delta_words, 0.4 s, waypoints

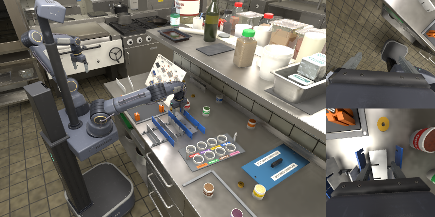R 104 965 1267, 0 100 0, 87 0 50, 61. L -637 755 1558, 0 100 0, 88 0 -48, 110. Base. Camera 1009, 0 59 81, 100 0 0

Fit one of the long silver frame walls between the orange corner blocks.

R left 2 down 15 tipaway 0 L right 0 B500500500
